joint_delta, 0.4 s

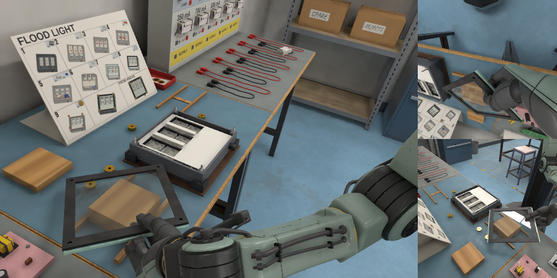R joints -64 22 77 -48 -90 -101, 516 383 88, 94 -33 -8, -7 3 -100, 0, tips 21 60 144, 30 78 148, 8 78 148, -13 51 67. Torso joints 631. Base. Camera 219 691 576, 42 -71 -57, -81 -58 13

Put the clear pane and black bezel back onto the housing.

R493501546474471469500t504526484i498483494m499482492r500500500 B500500500
